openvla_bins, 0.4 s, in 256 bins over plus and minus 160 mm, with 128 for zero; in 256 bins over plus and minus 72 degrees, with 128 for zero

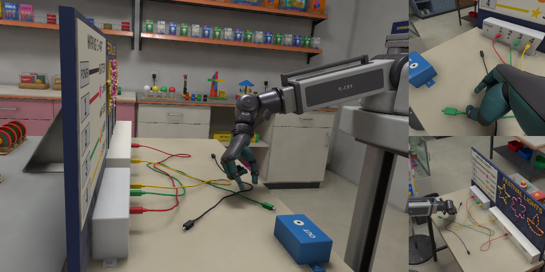R 117 125 830, 37 92 -14, -83 26 -49, 13, tips 15 25 122, 15 70 123, 6 36 86, -9 31 78, -18 33 69. Base. Camera 363, 7 -97 -23

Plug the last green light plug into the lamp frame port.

145 138 134 124 110 124 35 128 128 128 128 128 128 128 128 128 128 128 128 128 128 128 128 128 128
